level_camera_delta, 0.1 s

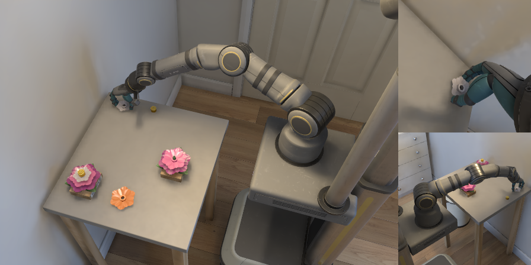R -270 1115 935, 0 100 0, -94 0 35, 47, tips 13 10 105, 18 69 105, 4 71 105. Base. Camera 1131, 0 81 59, 100 0 0

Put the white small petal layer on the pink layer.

R511479483500500500496t500502500i500499500m500499500 B500500500
